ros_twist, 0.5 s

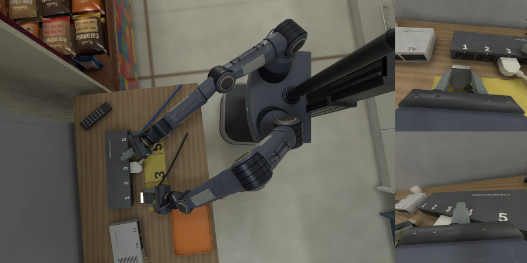R 736 334 56, 76 61 -24, 55 -79 -26, 0. L 628 503 30, 81 10 -58, 12 -99 0, 47. Camera 418 271 954, 0 -7 -100, -100 -4 0

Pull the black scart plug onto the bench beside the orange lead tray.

right_twist: {linear: {x: 0.000, y: 0.000, z: 0.000}, angular: {x: 0.00, y: 0.00, z: 0.00}}
right_gripper: {position: 0.001}
left_twist: {linear: {x: -0.067, y: 0.008, z: -0.020}, angular: {x: 0.00, y: -0.01, z: -0.01}}
left_gripper: {position: 0.034}
